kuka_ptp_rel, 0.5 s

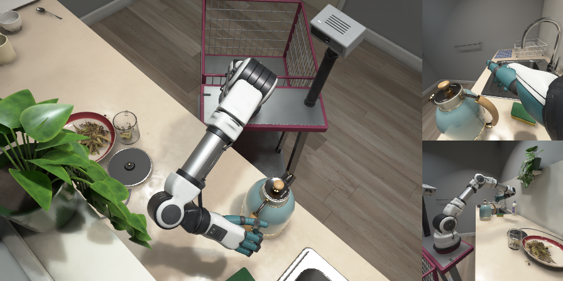R joints 3 41 -32 74 72 103 -68, 865 -145 216, -43 55 -72, 72 68 10, 0, tips 65 96 79, 23 81 105, 4 84 111, -14 78 106. Camera 1175 -284 1099, -54 5 -84, 1 100 5

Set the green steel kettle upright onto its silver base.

PTP_REL {A1 -2.43, A2 -2.40, A3 0.20, A4 9.71, A5 -0.75, A6 -4.47, A7 -5.39}
